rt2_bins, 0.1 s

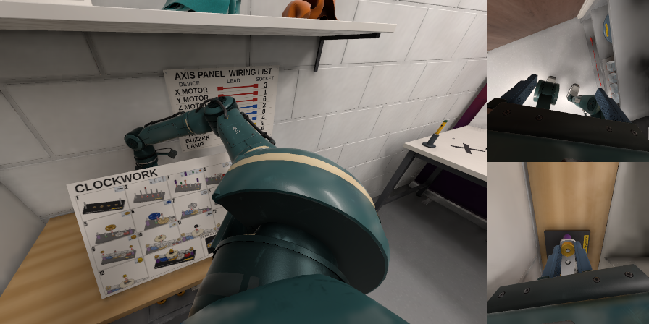R 513 -445 860, -3 0 -100, -80 60 3, 25. L 292 112 664, 10 -6 -99, 13 -99 7, 110. Base. Head -72 34. Camera 56 -84 1313, 25 -79 -57, -95 -31 0

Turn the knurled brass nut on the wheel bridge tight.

0 128 128 128 127 128 120 174 128 128 128 128 128 128 0 128 128 128 128 128
